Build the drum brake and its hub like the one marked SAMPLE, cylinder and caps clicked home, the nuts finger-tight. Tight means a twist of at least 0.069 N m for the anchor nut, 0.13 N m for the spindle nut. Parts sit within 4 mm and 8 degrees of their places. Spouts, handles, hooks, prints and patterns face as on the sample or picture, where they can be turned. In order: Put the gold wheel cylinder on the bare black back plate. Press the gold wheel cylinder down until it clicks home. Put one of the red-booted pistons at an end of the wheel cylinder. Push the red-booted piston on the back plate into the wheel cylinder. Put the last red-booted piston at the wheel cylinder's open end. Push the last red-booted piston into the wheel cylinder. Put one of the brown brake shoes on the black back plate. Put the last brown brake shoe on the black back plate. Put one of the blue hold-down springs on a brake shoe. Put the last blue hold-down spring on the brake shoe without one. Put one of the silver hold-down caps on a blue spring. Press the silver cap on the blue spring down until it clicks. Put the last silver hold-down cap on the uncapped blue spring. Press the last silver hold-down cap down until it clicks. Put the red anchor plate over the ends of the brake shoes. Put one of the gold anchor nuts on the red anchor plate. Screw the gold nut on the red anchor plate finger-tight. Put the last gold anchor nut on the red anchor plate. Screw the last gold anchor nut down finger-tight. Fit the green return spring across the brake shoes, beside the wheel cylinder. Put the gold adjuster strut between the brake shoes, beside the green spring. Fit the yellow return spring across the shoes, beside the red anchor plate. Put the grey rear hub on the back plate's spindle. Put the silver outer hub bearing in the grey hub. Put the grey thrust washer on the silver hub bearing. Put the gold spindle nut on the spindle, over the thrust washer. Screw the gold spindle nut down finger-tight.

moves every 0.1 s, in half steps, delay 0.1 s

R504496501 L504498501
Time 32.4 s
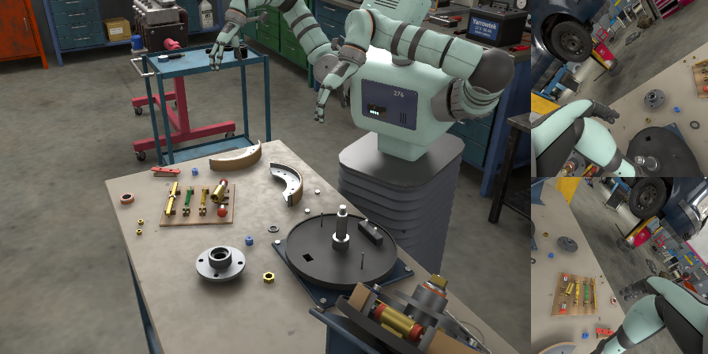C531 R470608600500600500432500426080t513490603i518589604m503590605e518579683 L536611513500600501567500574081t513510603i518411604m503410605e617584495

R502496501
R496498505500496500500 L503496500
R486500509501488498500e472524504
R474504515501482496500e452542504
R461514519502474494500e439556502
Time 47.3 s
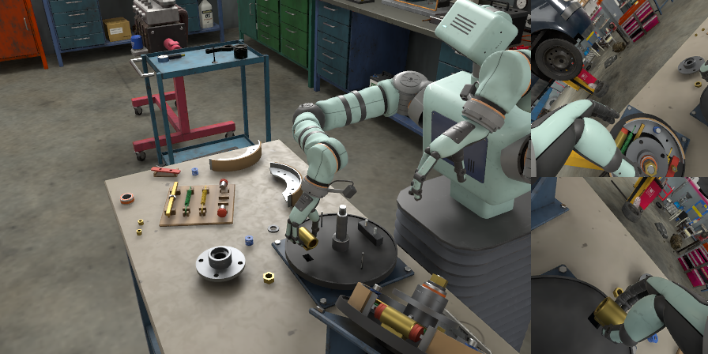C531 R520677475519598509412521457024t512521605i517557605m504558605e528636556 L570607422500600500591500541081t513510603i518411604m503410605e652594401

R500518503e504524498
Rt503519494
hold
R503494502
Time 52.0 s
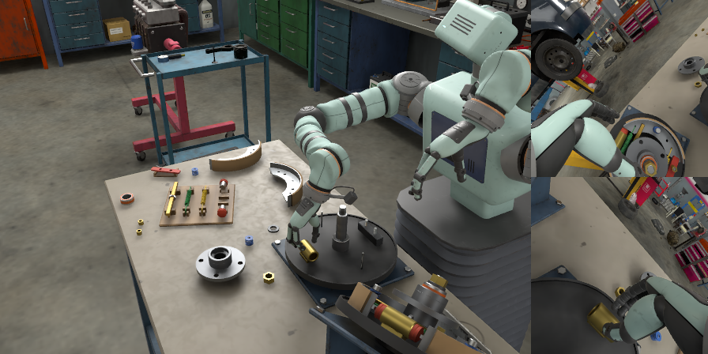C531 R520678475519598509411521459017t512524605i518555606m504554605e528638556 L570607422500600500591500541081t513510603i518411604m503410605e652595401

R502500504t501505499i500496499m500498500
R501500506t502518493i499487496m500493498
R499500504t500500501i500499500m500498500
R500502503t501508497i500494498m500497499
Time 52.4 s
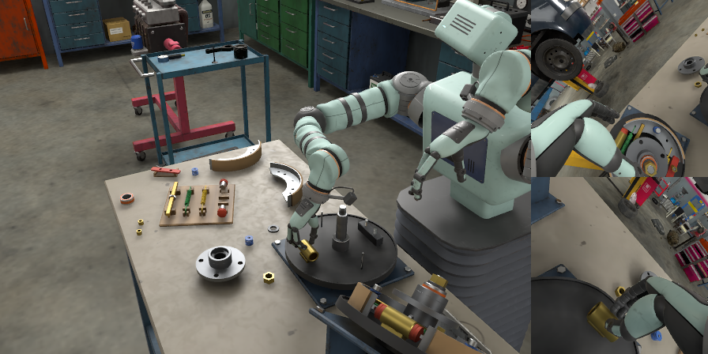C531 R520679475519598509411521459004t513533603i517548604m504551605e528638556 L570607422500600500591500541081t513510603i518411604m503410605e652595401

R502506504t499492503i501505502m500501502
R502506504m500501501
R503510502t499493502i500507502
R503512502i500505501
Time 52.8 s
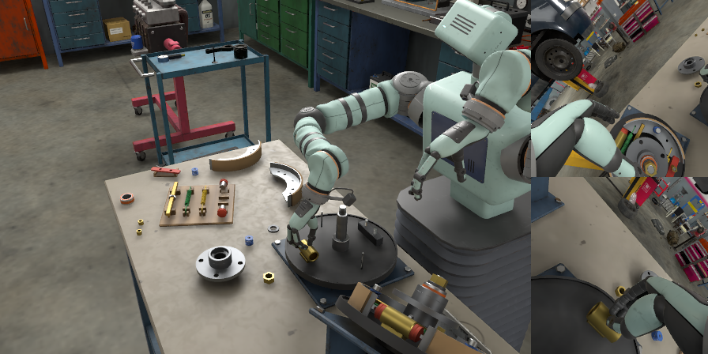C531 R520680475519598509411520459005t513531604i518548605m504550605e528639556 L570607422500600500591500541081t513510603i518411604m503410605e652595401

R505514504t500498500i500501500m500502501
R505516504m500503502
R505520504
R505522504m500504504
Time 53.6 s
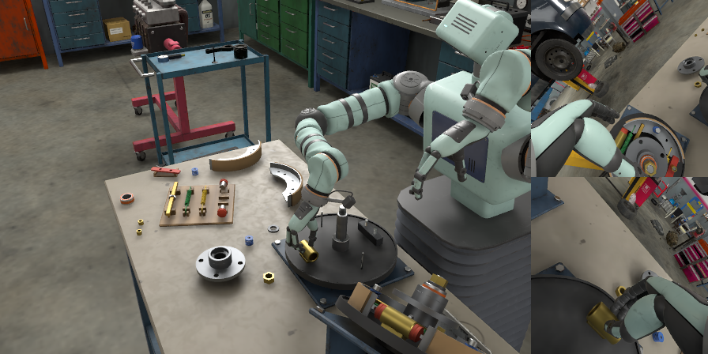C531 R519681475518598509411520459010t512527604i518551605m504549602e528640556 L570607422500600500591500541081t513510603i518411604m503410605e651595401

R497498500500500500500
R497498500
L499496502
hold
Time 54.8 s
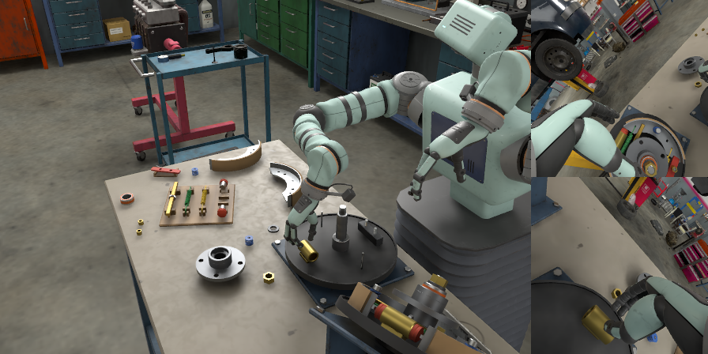C531 R519676475518598509411520459016t513526604i518554605m504556605e528636556 L570607422500600500591500541081t513510603i518411604m503410605e652595401

hold
hold
hold
hold
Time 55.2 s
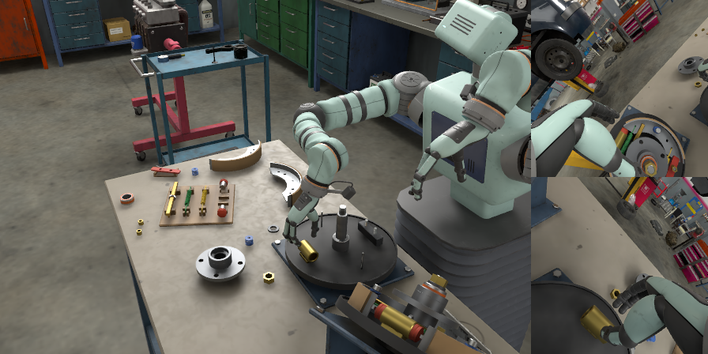C531 R519675475518598509411520459029t513518605i517560605m504561605e528636556 L570607422500600500591500541081t513510603i518411604m503410605e652595401

R502498504
hold
R499498504
hold
hold
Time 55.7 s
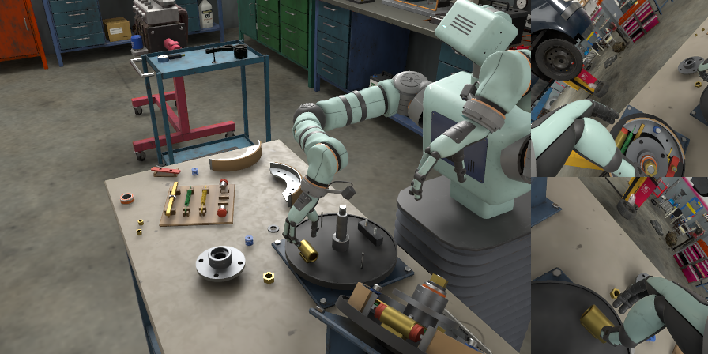C531 R519675475518598509411520459030t513518605i517560605m504561605e528636556 L570607422500600500591500541081t513510603i518411604m503410605e652595401

hold
Rt500499500i500502500
Rt499493501i499509501m500493497
Rt500483501i498519501m500482482
Rt500476500i496523499m501477466
Rt500479498i496519497m502484466
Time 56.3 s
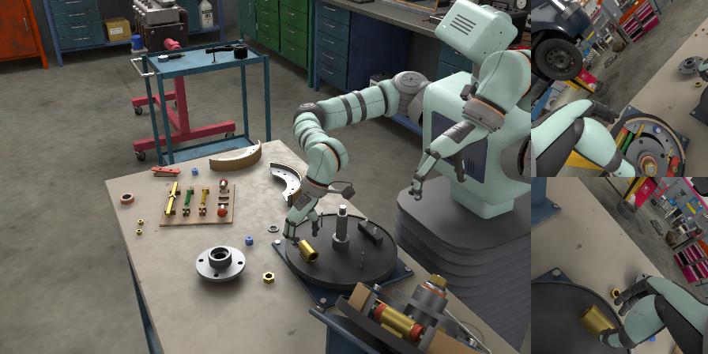C531 R519675475518598509411520459037t512511606i517570607m503551599e528636556 L570607422500600500591500541081t513510603i518411604m503410605e652595401

Rt500487497m501494480
Rm500500490
Rm500501495
hold
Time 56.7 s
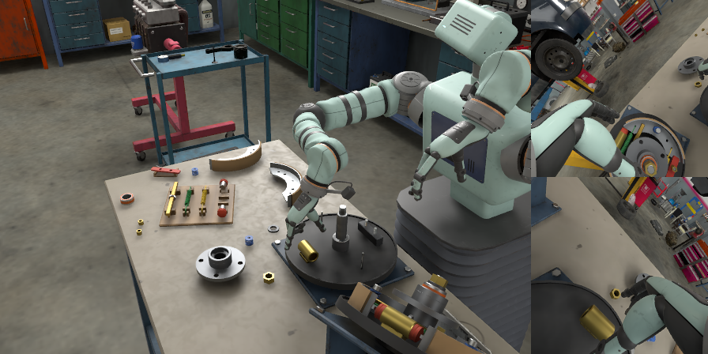C531 R519675475518598509411520459059t512490603i513589604m505536566e528636556 L570607422500600500591500541081t513510603i518411604m503410605e652595401

R496498509502502501500t500510501i500495501
R484498521503504502500t500516501i500489501
R469496539507506508500t500515501i500489501
R451496556510510510500t500513500i500488500
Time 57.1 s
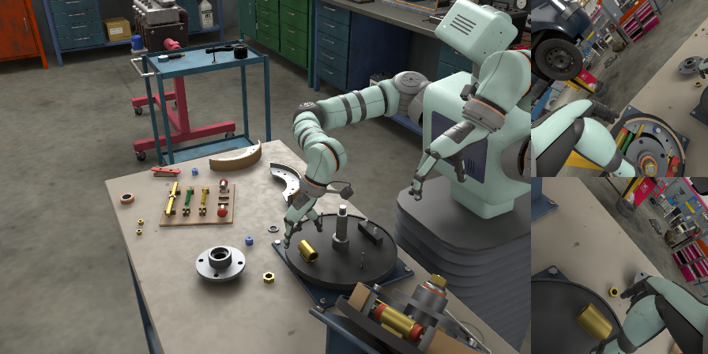C531 R517675477517598510410520461049t513498604i513583605m505537563e527635557 L570607422500600500591500541081t513510603i518411604m503410605e652595401

R440496567513512512500t500507500i500487500
R435498574515512514500t500507500i500494500
R432500574518512513500t500504500i500495500
R431500576518514513500t501510499i501491499m500500499
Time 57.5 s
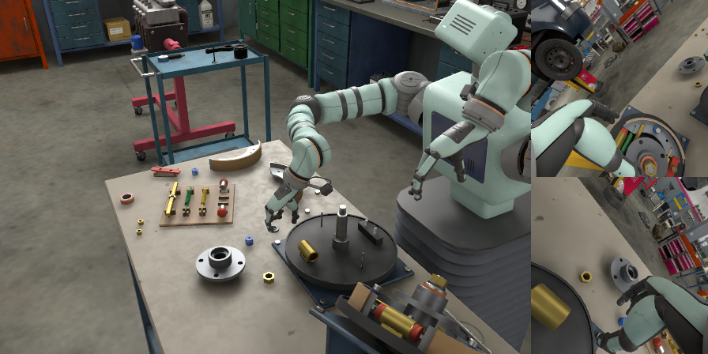C531 R504675491510598518406515470030t512510604i513569605m505537563e525633566 L570607422500600500591500541081t513510603i518411604m503410605e652595401

R431500576518514513500t500499500i500498500m500499500
R431500576519514512500t501507499i501491499m500500499
R431502576517514510500t500497500i500502500m500500501
R431504576517514510500m501500500
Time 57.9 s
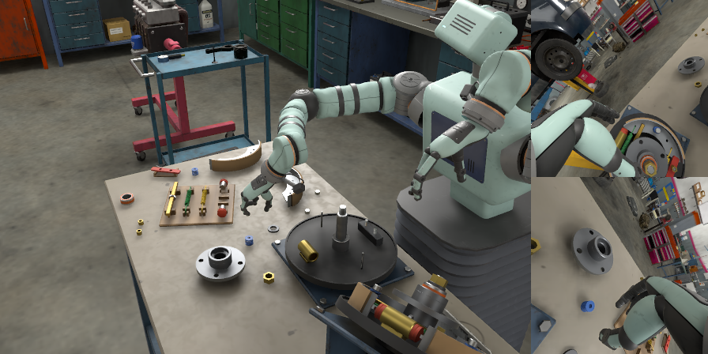C531 R488676507503595530402509481021t513515604i513563605m505537562e524631573 L570607422500600500591500541081t513510603i518411604m503410605e652595401

R431506573519514512500i499505501m500500501
R431510573519514512500
R437518568517512510500
R447530558514510508500
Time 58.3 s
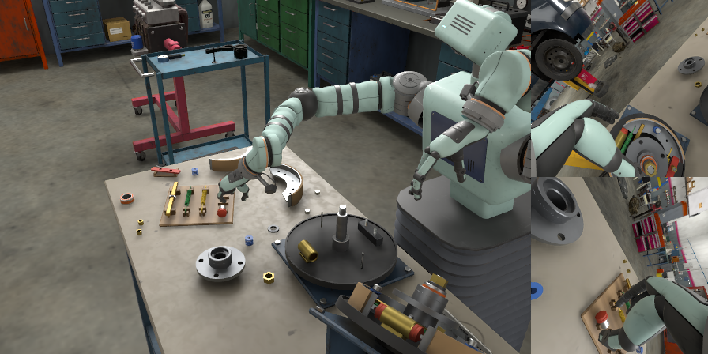C531 R472678524500590543400504493025t513513604i513566605m505537563e524632576 L570607422500600500591500541081t513510603i518411604m503410605e652595401

R465536541511506506500
R487534518m500500499
R499524504
R503508500
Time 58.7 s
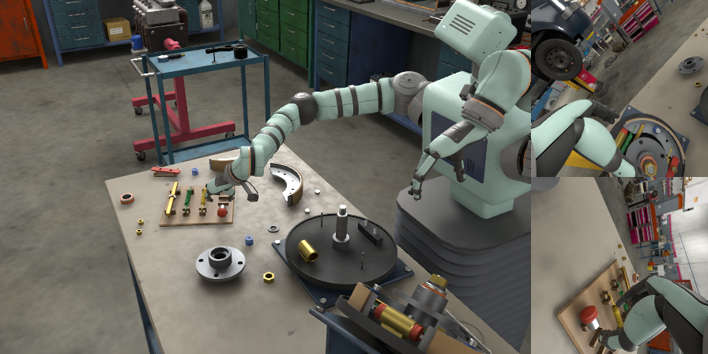C531 R463685533500587550400500498025t513513604i513566606m505537563e525636576 L570607422500600500591500541081t513510603i518411604m503410605e652595401

hold
hold
hold
hold
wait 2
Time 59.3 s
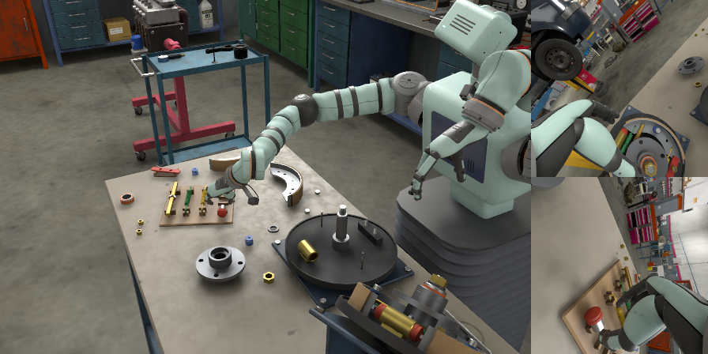C531 R463687533499587550400500498025t513513604i513566606m505537562e525637576 L570607422500600500591500541081t513510603i518411604m503410605e652595401

hold
R504508501
R504520501
R503526502
R503526502
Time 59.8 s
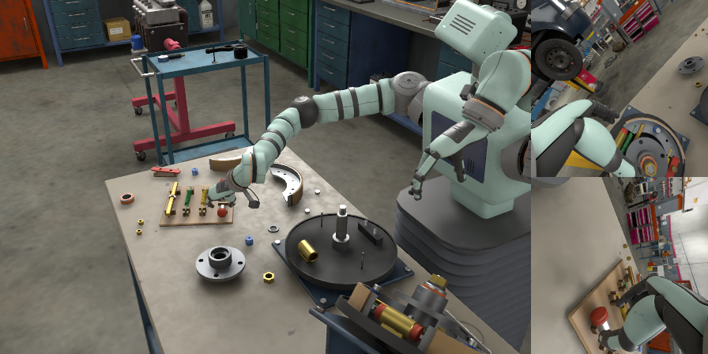C531 R464690533499587550400500498025t513513604i513566606m505537562e525638575 L570607422500600500591500541081t513510603i518411604m503410605e652595401

R502522501
R502518501
hold
R503500502
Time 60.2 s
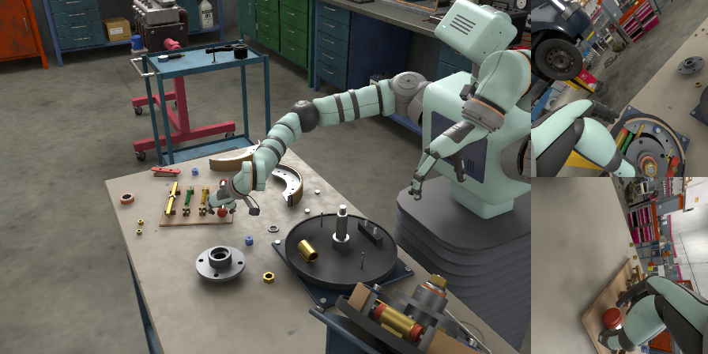C531 R464695533499587550400500498025t513513604i513566606m505537562e526641575 L570607422500600500591500541081t513510603i518411604m503410605e652595401

hold
hold
Rt500503501i500496500
Rt500505501i500494500
Rt500505500i500494500
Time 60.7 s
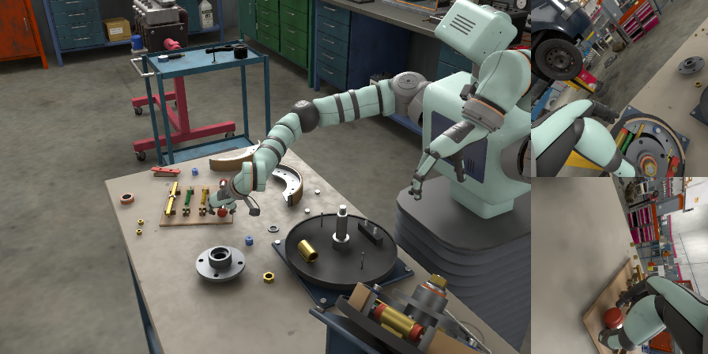C531 R464695533499587550400500498023t513514605i513564606m505537562e526641575 L570607422500600500591500541081t513510603i518411604m503410605e652595401

Rt500505500i500494500
Rt500505500i500494500
Rt500504500i500494500
Rt500505500i500493500
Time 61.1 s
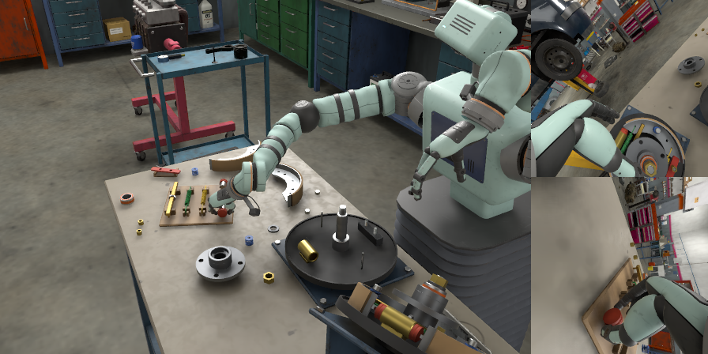C531 R464695533499587550400500498014t513520605i513557606m505537562e526641575 L570607422500600500591500541081t513510603i518411604m503410605e652595401

Rt500501499i500497499
Rt501510497i502489496m500500499
Rt501519494i503481493m500500497
Rt502525491i504476490
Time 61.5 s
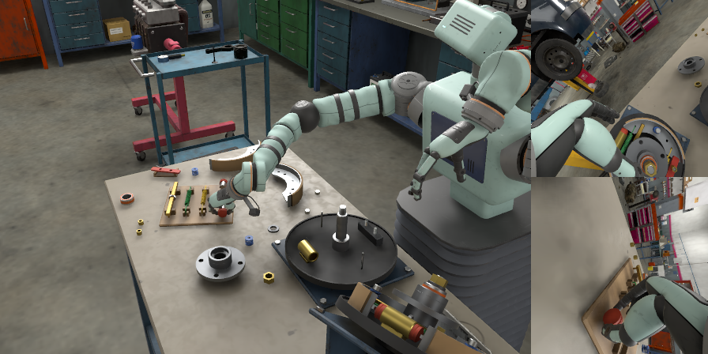C531 R464695533499587550400500498011t513522604i513555605m505537561e526641575 L570607422500600500591500541081t513510603i518411604m503410605e652595401

Rm500500497
Rm500500497
hold
Rm500500497
R502494501
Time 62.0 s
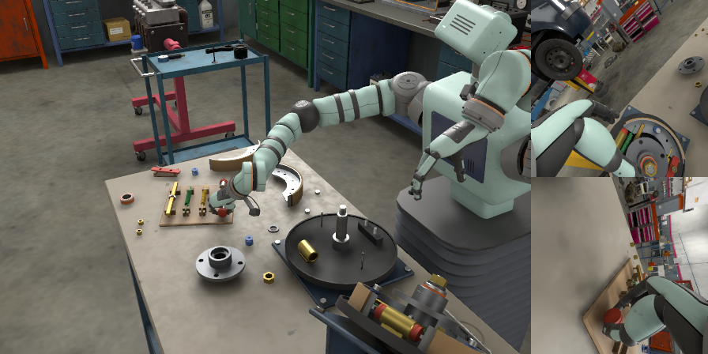C531 R464695533499587550400500498010t513523604i513555605m505537557e526641575 L570607422500600500591500541081t513510603i518411604m503410605e652595401

R502480501
R506464499t503523492m500500498
R520450483500496500500
R537442463500494500500
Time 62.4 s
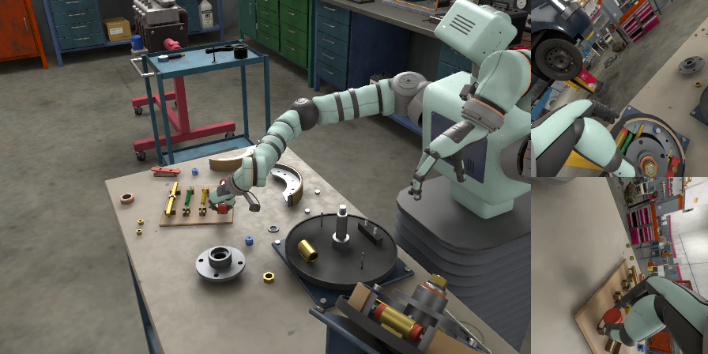C531 R465690532499587550400500498010t513523604i513555605m505537554e525640575 L570607422500600500591500541081t513510603i518411604m503410605e652595401

R551446445500492500500m500501499
R561454435500490500500
R564460431500488500500 L502498501
R565464429500488500500
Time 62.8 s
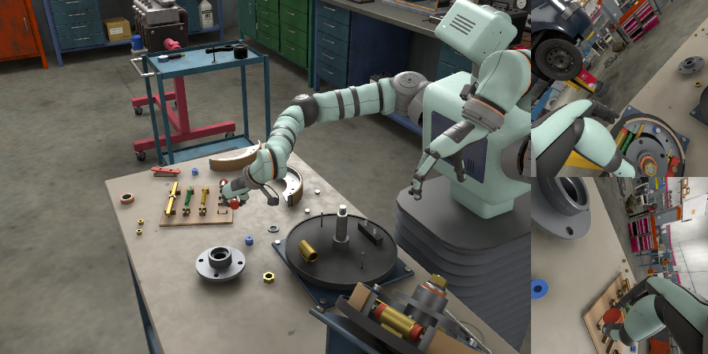C531 R476680519495587549400499490010t513523604i513555605m505538553e525636572 L570607422500600500591500541081t513510603i518411604m503410605e652595401

R565464429501488498500
R567468430500488497500e507478448
R568472429498488499500
R568472429500488500500
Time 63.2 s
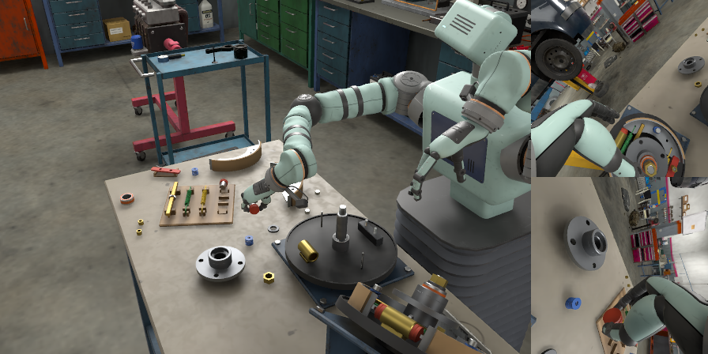C531 R490673503491587549402500481010t513523604i513555605m505538553e526632562 L570607422500600500591500541081t513510603i518411604m503410605e652595401

R568474429500488500500
R568478429500488500500
R569482427500488500500
R568484429498488499500
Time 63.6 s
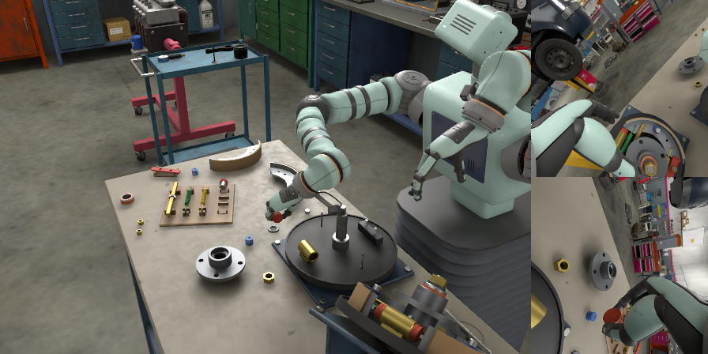C531 R505669486486587548404500472010t513523604i513555605m505538553e529627549 L570607422500600500591500541081t513510603i518411604m503410605e652595401

R568490429498488499500
R568498429500488500500
R567514430500488500500e544522438
R559532437498488499500
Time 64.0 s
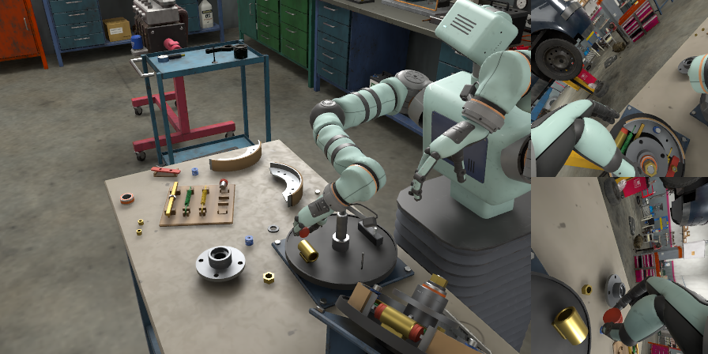C531 R519668470482586547407500463010t513523604i513555605m505538553e537625534 L570607422500600500591500541081t513510603i518411604m503410605e652594401

R540554460498492499500
R522566481499496502500
R508556496
R503536502
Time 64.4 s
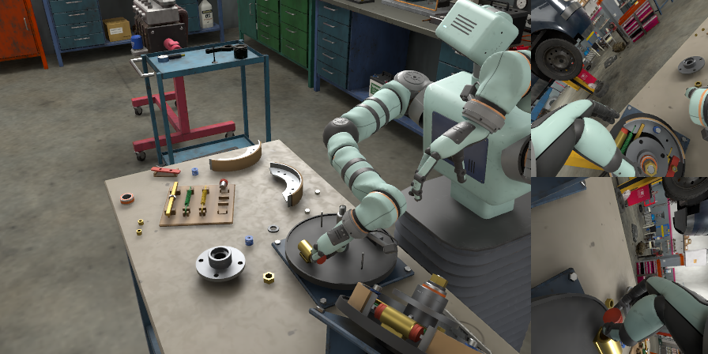C531 R527681461479586546409500459010t513523604i513555605m505538553e545633525 L570607422500600500591500541081t513510603i518411604m503410605e651595401

R502516504
hold
hold
hold
hold
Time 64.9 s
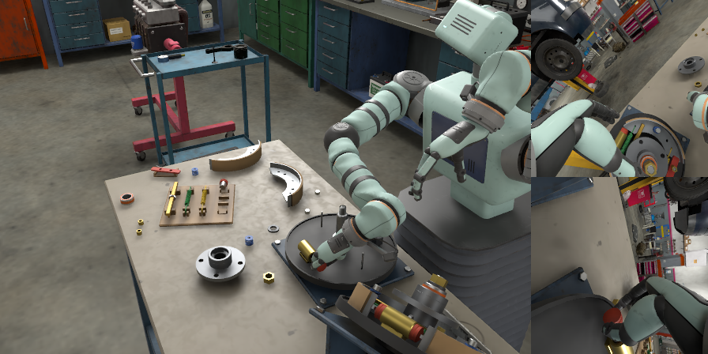C531 R527684461479587545409500459010t513523604i513555605m505538553e545637525 L570607422500600500591500541081t513510603i518411604m503410605e652595401

hold
R501496506
hold
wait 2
R501498506500502500500
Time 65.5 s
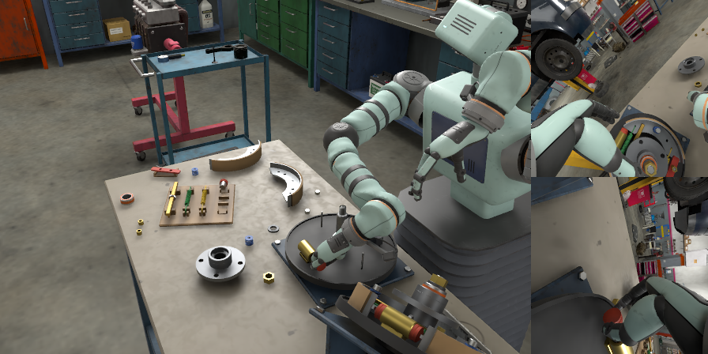C531 R527684462479587545409500459010t513523604i513555605m505538553e545637525 L570607422500600500591500541081t513510603i518411604m503410605e651595401

R500500507502506501500
R500500510502506501500
R499498512
R498496513
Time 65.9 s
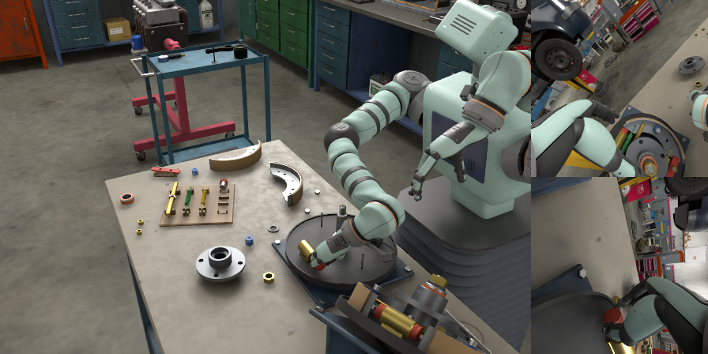C531 R526685463480586547408500462010t513523604i513555605m505538553e546637525 L570607422500600500591500541081t513510603i518411604m503410605e651595401

R496496512
R496496512
R496496512
R495496514
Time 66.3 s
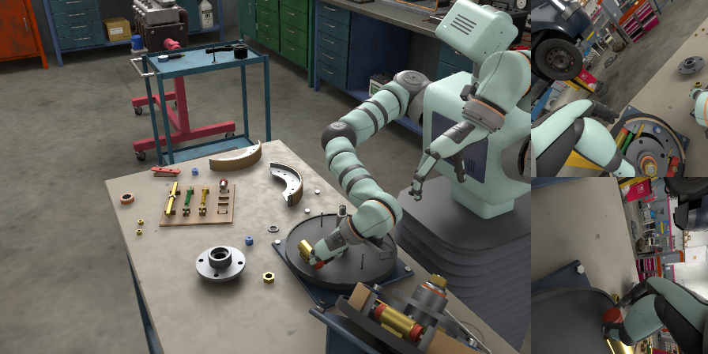C531 R526685464480586547408500461011t515523604i513554605m505538553e544637527 L570607422500600500591500541081t513510603i518411604m503410605e652595401

R494496515
R494498515
R501498506t498523492
hold
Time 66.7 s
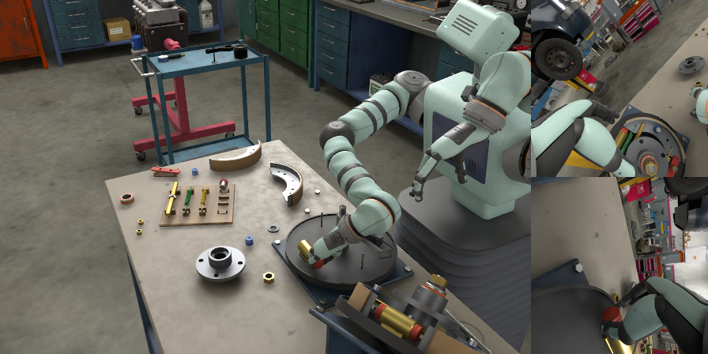C531 R525684465480586546408500461010t517523604i514554605m505538553e543636528 L570607421500600500591500541081t513510603i518411604m503410605e651594401

hold
hold
hold
Rt497523491
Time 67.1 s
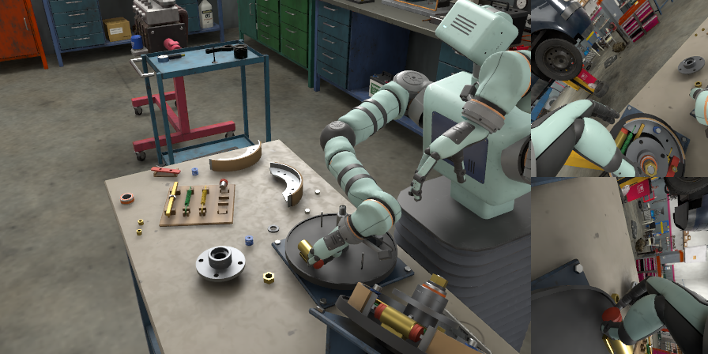C531 R525685464480586547408500462010t516523604i513554605m505538553e543636527 L570607422500600500591500541081t513510603i518411604m503410605e651594401

R502496504
hold
hold
R501496506
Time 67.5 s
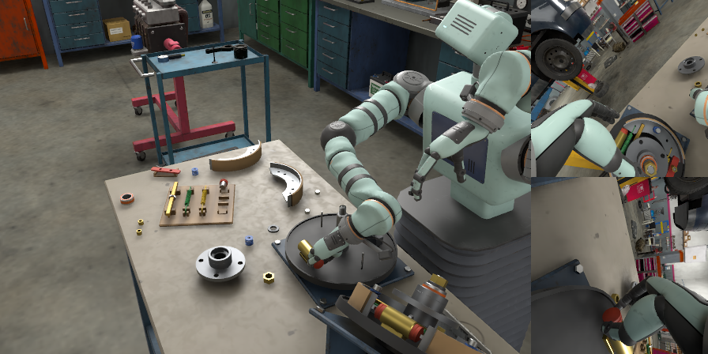C531 R525684464480586547408500462010t515523604i513554605m505538553e544636527 L570607422500600500591500541081t513510603i518411604m503410605e651594401

R502496504
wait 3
R502496504t498523492i504476490
hold
hold
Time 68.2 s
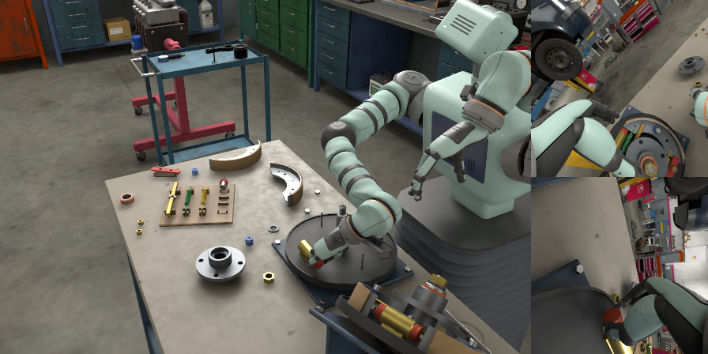C531 R525685464480586547408500462010t514523604i513554605m505538553e544636527 L570607422500600500591500541081t513510603i518411604m503410605e651594401

hold
Rt498522492i504477491
Rt499511497i502489497
Rt501500500i499500500
Rt500499500i499501500
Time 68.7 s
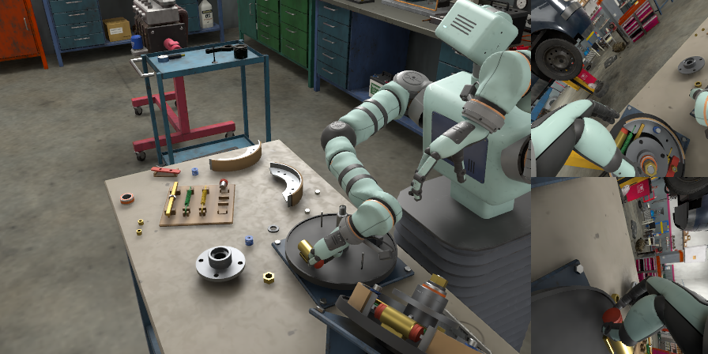C531 R526684464480586547408500462011t514523604i514554605m505538553e544636527 L570607422500600500591500541081t513510603i518411604m503410605e651594401

Rt500499500i500501500
Rt500498500i500501500
Rt500497500i500503500
Rt499495500i500505500m500499504
Rt499497500m500499506
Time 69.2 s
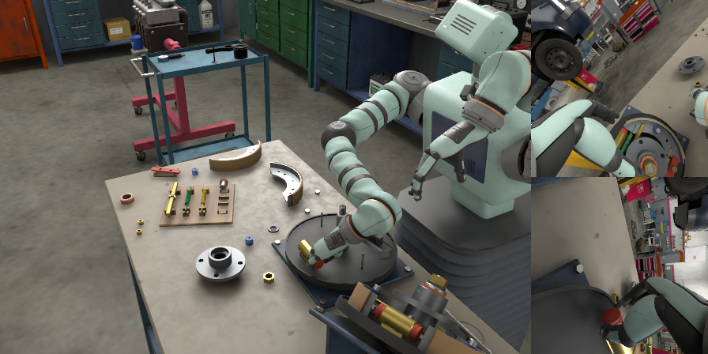C531 R525684464480586547408500462017t515519604i513558606m505538553e544636527 L570607422500600500591500541081t513510603i518411604m503410605e651595401

Rt499499500m500499506
Rt499500500m500500505
R504498498
R507498488m500500502
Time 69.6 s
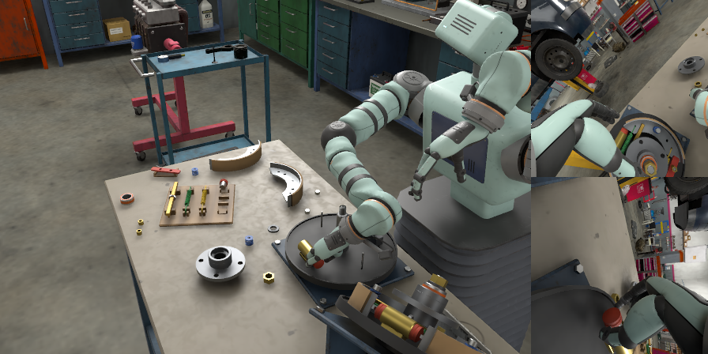C531 R526685464480586547408500462020t513516604i513562606m505536560e544636527 L570607422500600500591500541081t513510603i518411604m503410605e651595401

R516498485
R531496488500500500500m500500501
R534494498
R528496509
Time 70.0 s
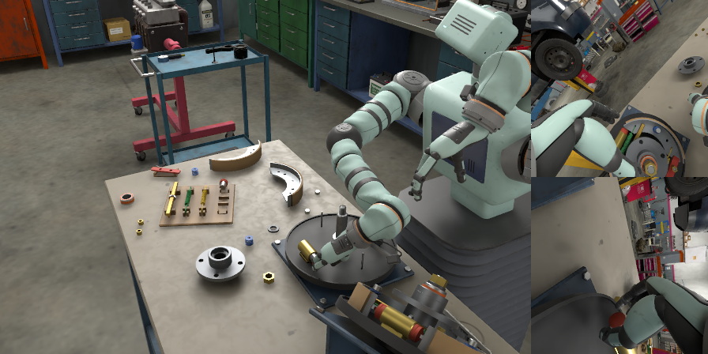C531 R530685461480586547408500462020t513516604i513562606m505536562e547637523 L570607422500600500591500541081t513510603i518411604m503410605e652595401

R519496512
hold
hold
hold
hold
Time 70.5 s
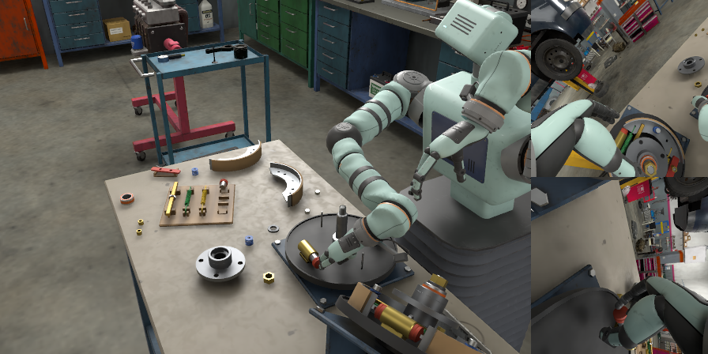C531 R533684462480586547408500462020t513516604i513562606m505536562e547636523 L570607422500600500591500541081t513510603i518411604m503410605e651595401

hold
R501496506
R498494506
R497494508
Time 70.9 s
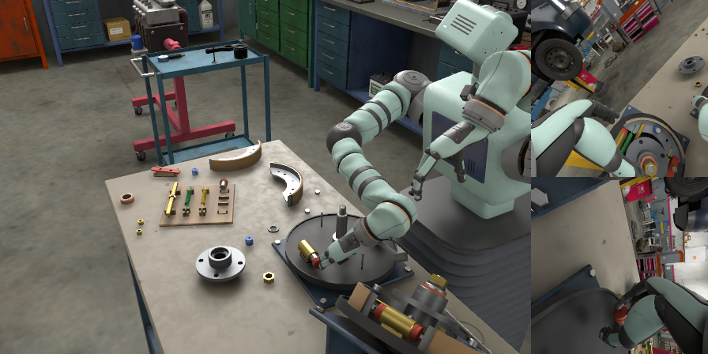C531 R533684462480586547408500462020t513516604i513562606m505536562e547636524 L570607422500600500591500541081t513510603i518411604m503410605e651595401

R497496510
R498498513
R495498514
R494498515
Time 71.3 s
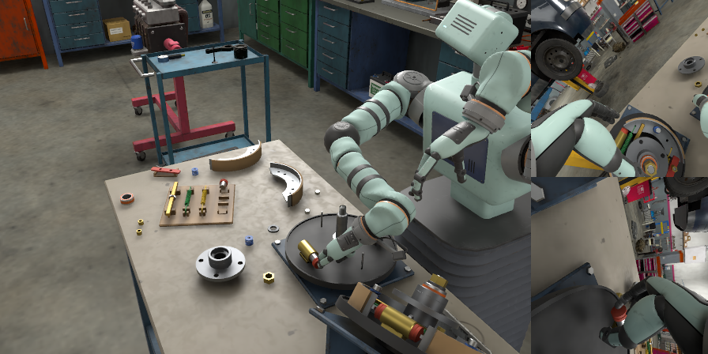C531 R532684463480586547408500461020t513516604i514562606m505537562e546636525 L570607421500600500591500541081t513510603i518411604m503410605e651595401

R492498517
R490498520
R489498522
R490498523i496499499
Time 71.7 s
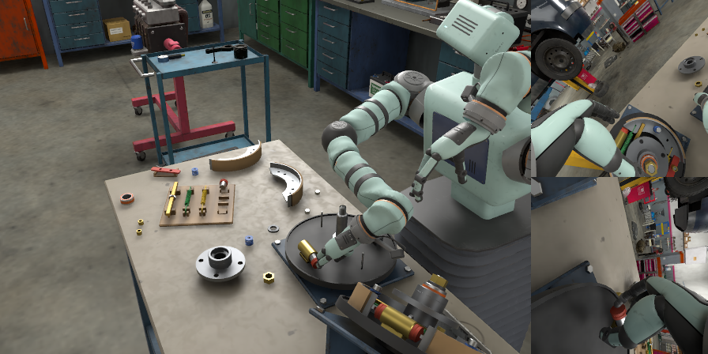C531 R531684464480586546408500461021t513516604i516563606m505537562e544636526 L570607421500600500591500541081t513510603i518411604m503410605e651594401

R492496524
R491496526i494495499
R488496526i494493499
R486498529i493491499
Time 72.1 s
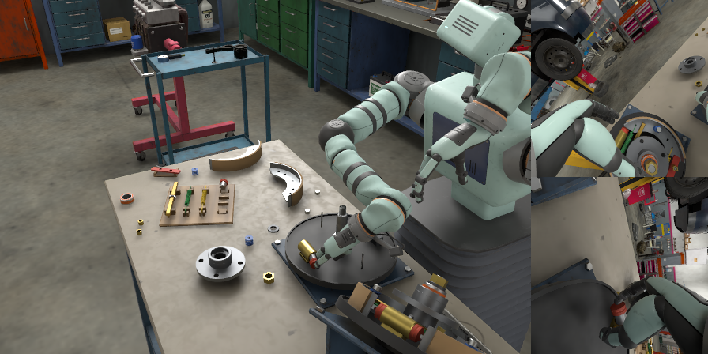C531 R531684465480587546409500459023t513516604i518567606m505537562e542636528 L570607421500600501591500541081t513510603i518411604m503410605e651594401

R483498532i492490499
R500496510500500500500i491489499
Ri490487498
Ri493487498
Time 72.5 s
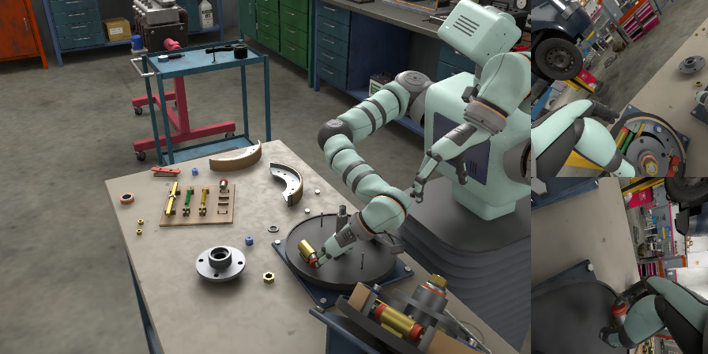C531 R531684465479587544410501457022t513516604i515567606m505537562e541636530 L570607421500600500591500541081t513510603i518411604m503410605e651594401

Ri495487497
Ri496492498
hold
Ri496498499
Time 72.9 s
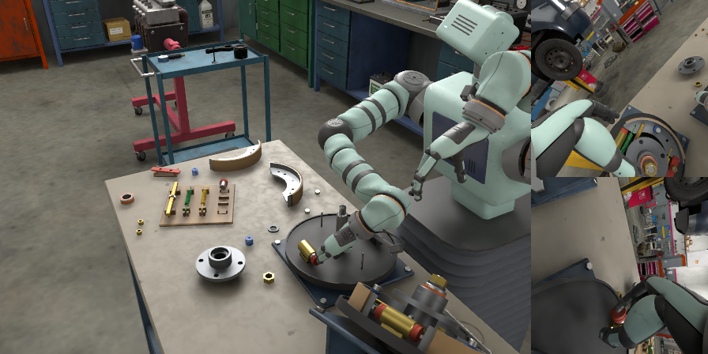C531 R531684466480587545409500458017t513516604i512556604m505536562e542636529 L570607422500600500591500541081t513510603i518411604m503410605e651594401

R496500509i496500500
R494500508i495501500
R494500508i495503501
R492502507500502500500i495505501
